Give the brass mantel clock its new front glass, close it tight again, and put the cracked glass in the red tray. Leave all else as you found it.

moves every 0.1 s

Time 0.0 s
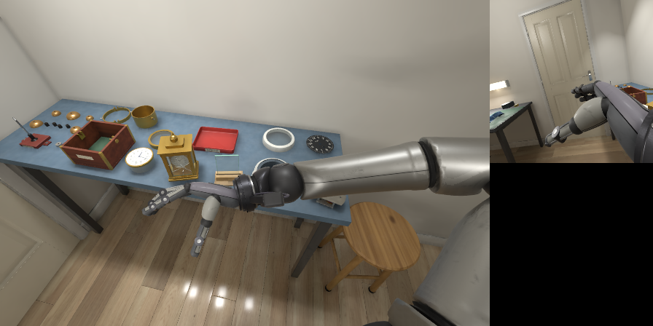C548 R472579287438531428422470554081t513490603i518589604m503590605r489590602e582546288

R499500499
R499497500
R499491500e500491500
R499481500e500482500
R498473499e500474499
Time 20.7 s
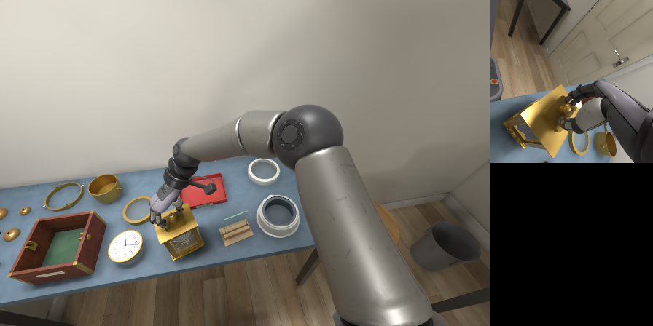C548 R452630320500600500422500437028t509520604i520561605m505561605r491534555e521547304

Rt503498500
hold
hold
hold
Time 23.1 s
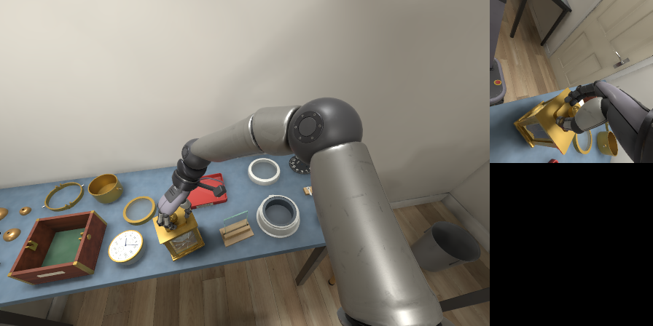C548 R457630317500600500422500437030t512519604i520560605m505562605r491534555e526545304

R484500486
R479500488m500499500
R483500497m500501500
R489499507
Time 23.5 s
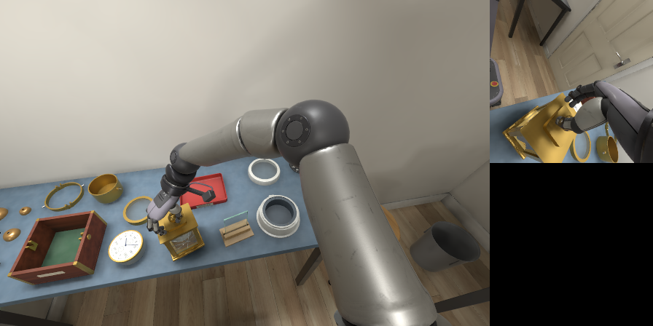C548 R451630315501600500422500437030t514518605i520560605m505560605r491534555e522545303

R492499512
R490499514
R486500513t495501500
R484500511t493503499
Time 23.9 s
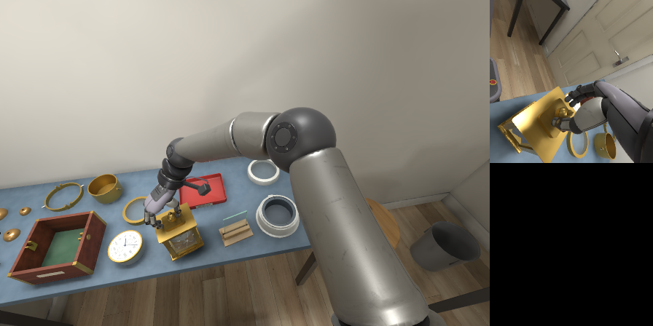C548 R448630319501600500422500437035t516512605i520560605m505561605r491534555e518548304

R492500512t492507499
R503500514t495507499
R513499516t500502500
R517499514t502500500
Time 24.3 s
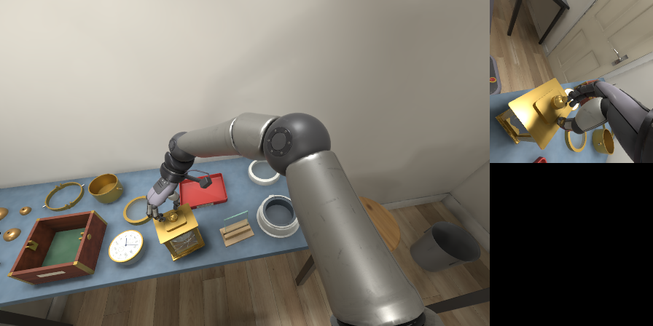C548 R449630325500600500422500437029t510519604i520560605m505561605r491534555e518551305

R514499503t503499500e508495500
R511500491e508489498
R510499483
R514499480
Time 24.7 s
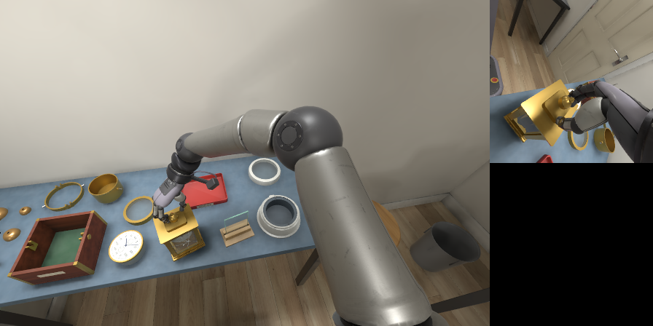C548 R454630322500600500422500437031t513518604i520563606m505561605r491534555e522548304

R517499483
R516500487i500496499
R507500487i500499500
R495500487m500495499
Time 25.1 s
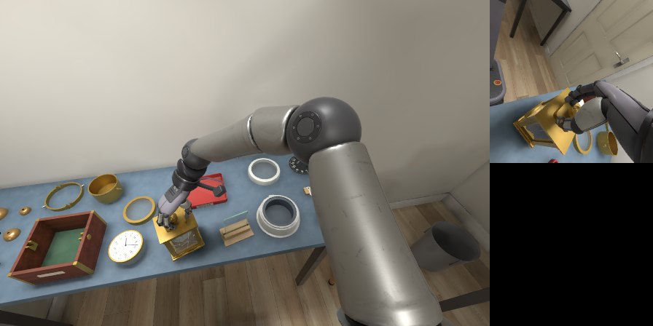C548 R457630317500600500422500437030t513518604i520560605m505562605r491534555e525544304

R484500486m500495499
R479499488m500499500
R483499497
R489499507
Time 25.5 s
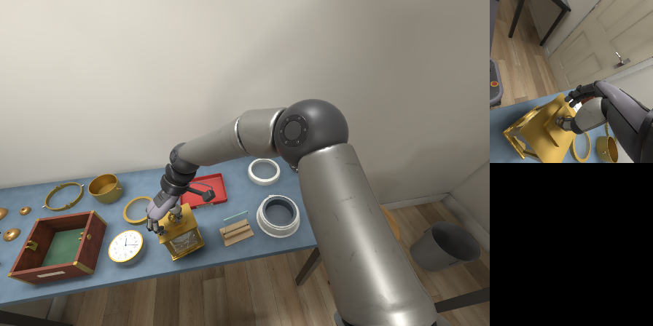C548 R451630315501600500422500437030t514518604i520560605m505560605r491534555e521545303

R493500512
R491500514
R486500513t494501500
R484500511t492503500
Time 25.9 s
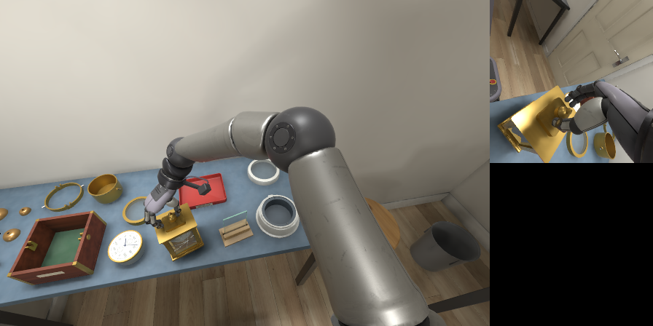C548 R448630320500600500422500437035t515513605i520560605m505560605r491534555e518548303

R491500511t493506500
R503500513t496507499
R514499515t501502500
R518499514
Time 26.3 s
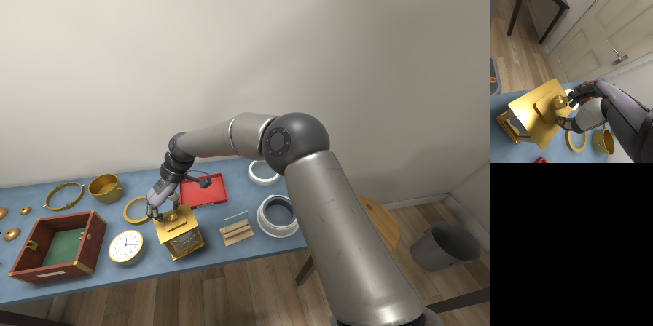C548 R449630324500600500422500437028t510519604i520560605m505560605r491534555e518550304

R515499504t503499500
R510500492
R510500483
R513500480
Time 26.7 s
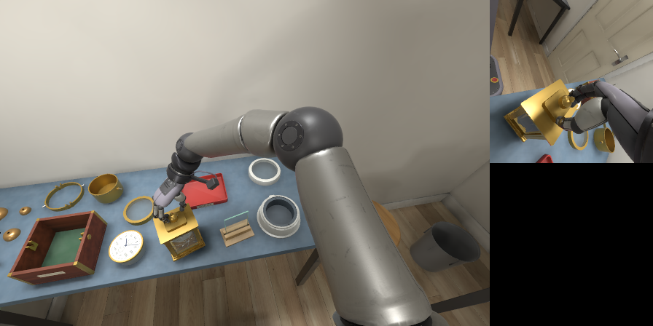C548 R454630322500600500422500437031t513518604i520564606m505560605r491534555e522548304

R517499483i500496499
R516499486i500495499
R507500487i500498499
R495500486i500501500m501495499
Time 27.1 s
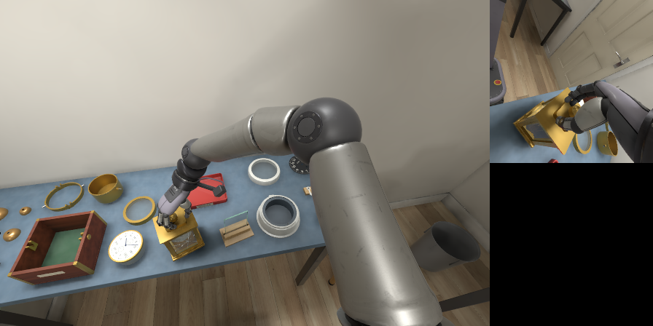C548 R457630318500600500422500437030t513518604i520559605m505564606r491534555e526545304

R484499486m500495499
R479499488m500499500
R483499497
R490500507
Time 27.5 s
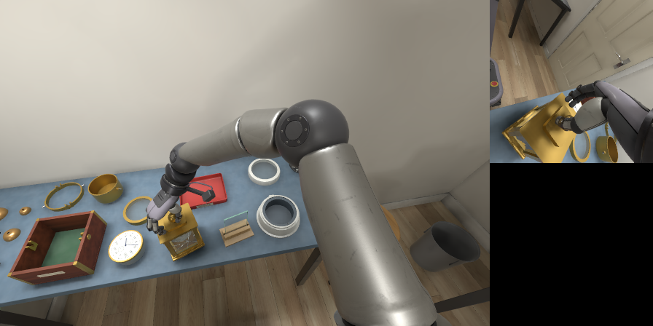C548 R451630315501600500422500437030t514518604i520561605m505560605r491534555e522545303

R493500512m500501500
R491500514t497500500
R486500512t494501500
R485500509t492503499
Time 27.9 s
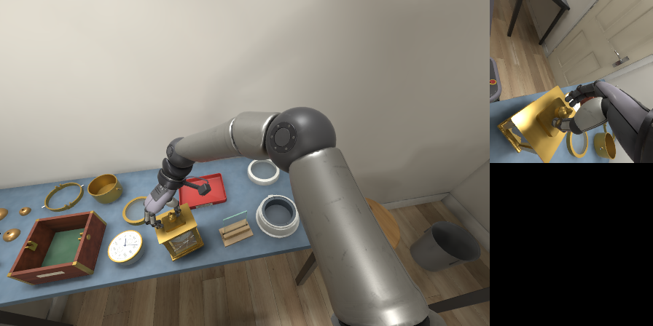C548 R448630319500600500422500437035t515513605i520561605m505561605r491534555e518548304

R498500504t493507499
R514500499t497506499
R518499498t500503500
R512499497t502501500
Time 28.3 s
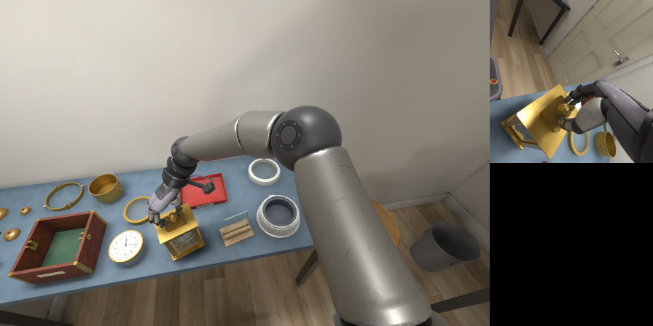C548 R451630320500600500422500437029t510519604i520561605m505561605r491534555e520548304

Rt503500500
Rt502499500
hold
hold
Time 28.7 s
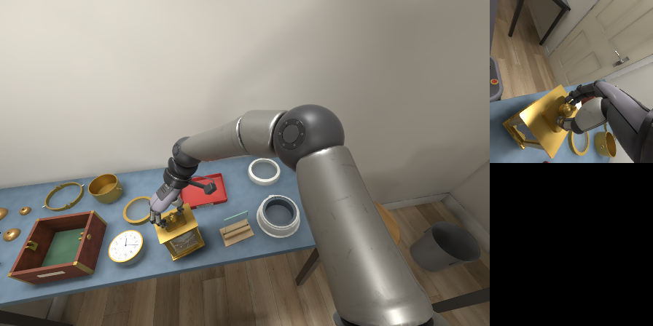C548 R452630319500600500422500437029t512519604i520561605m505561605r491534555e521547304

hold
hold
hold
R499499488
R499498479
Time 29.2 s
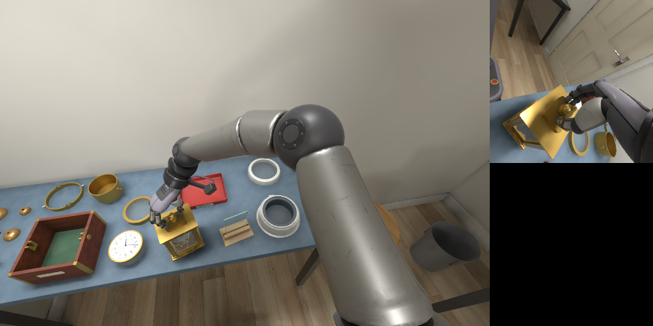C548 R452630319500600500422500437030t512518604i520561605m505561605r491534555e521547304

R498498485
R496498499t501502500
R493499509
R490499512t500503500
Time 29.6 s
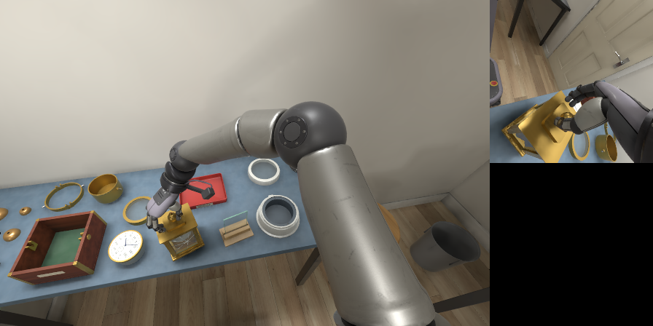C548 R451629317500600500422500437032t515516605i520561605m505561605r491534555e521546304

R486499512t497504500
R485499510t495505500
R492500513t492506499
R501501515t491509499
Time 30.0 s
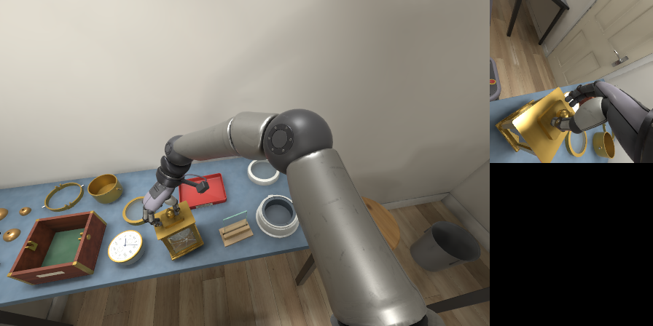C548 R447629321501600499422500437035t518513605i520561605m505561605r491534555e517549304

R509501517t490510498
R513501515t491509498
R513500504t499501500e508496500
R512499492t503497501e508490498
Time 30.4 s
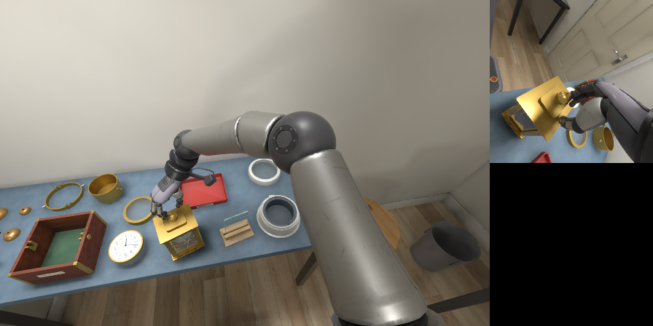C548 R451630325500600500422500437026t508522603i520561605m505561605r491534555e520550305

R511499483t504496501
R514499481i501496500
R518499483
R515499487i500495500
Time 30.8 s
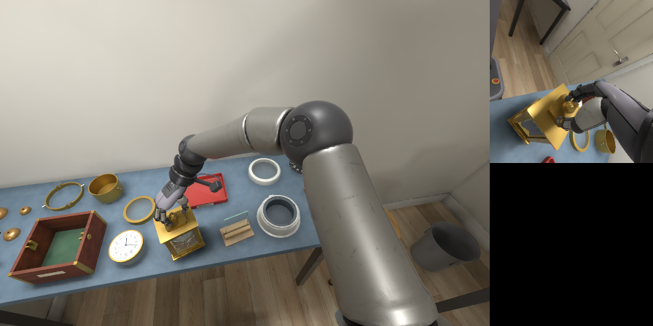C548 R456629320500600500422500437032t512518605i520561605m505566606r491534555e524545304

R501500494i500498500m501494499
R485500501i500501500m500493499
R481500503i500501500
R487500502m500495499
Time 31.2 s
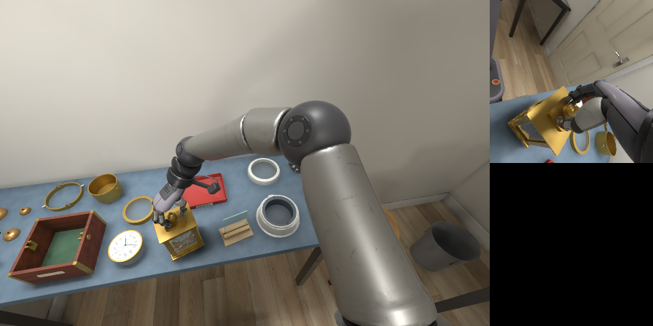C548 R453629319500600500422500437029t512518605i520560605m505560605r491534555e522546304

Rm500499500
Rm500501500
Rm500502500
hold
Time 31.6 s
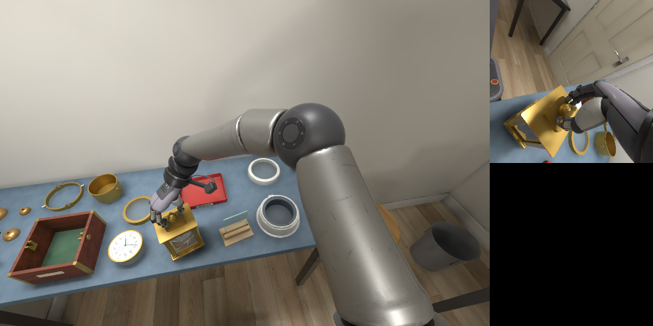C548 R452629320500600500422500437029t512518605i520560605m505560605r491534555e521546304

hold
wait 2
Rt500505500i500495500m500495500
R499500500
Rt500505500i500494500m500495500
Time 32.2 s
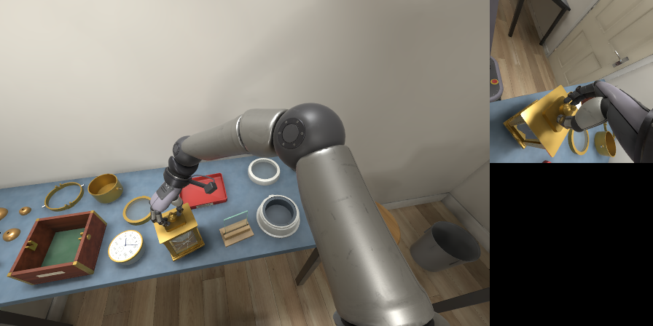C548 R452629320500600500422500437022t512522605i520556605m505556605r491534555e521546304

Rt500505500i500494500m500495500
R499500499t500499500i500494500m500495500
Rt500499500i500499500m500495500
Rt501507498i499497499m500499499
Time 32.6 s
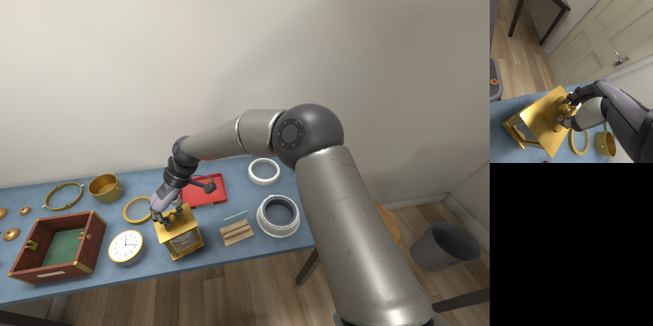C548 R452629320500600500422500437019t512521605i520553606m505552606r491534555e521547304

Rt501513497i499496498m500498498r500500498
Rt501515496i499495498m500497498
Ri499494498r500500497
Rt501512497
Ri499493498m499496498r500500498
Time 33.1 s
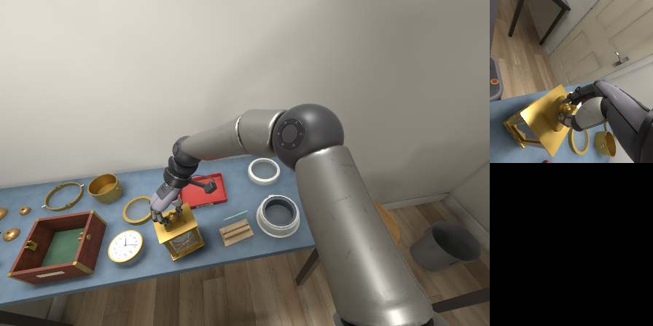C548 R452629320500600500422500437016t512524604i520553605m505552605r491534552e521547304

Rt501513497r500500498
Rr500500498
Rr500501498
Rt502513496m500496499r500501498
Rt502514496r500501498
hold
R499498498
R499495498i499492498r500501499
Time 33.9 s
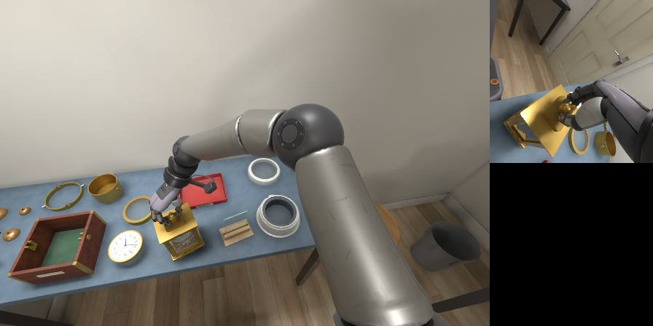C548 R452629320500600500422500437016t512524605i520553605m505552605r491535548e521547304

R499493498
R499492498
R499492498
R500500498
